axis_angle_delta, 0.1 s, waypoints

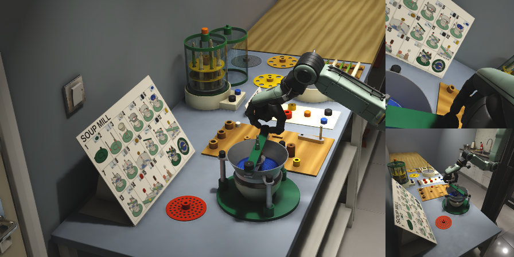R 564 35 167, 2 -1 -100, 97 -22 3, 15, tips 22 32 129, 23 80 130, 8 53 86, -13 49 77. Base. Camera -67 1457 1059, 46 -74 -49, -87 -50 -6

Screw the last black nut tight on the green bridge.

position: 0.2 0.0 0.0; rotation: 0.01 0.01 1.00 26.5; gripper: 1.6; thumb: 0.0 0.1 0.0; index: 0.0 0.0 0.0; middle: -0.1 0.0 0.3; ring: 0.0 0.0 0.2
base: 0.0 0.0 0.0
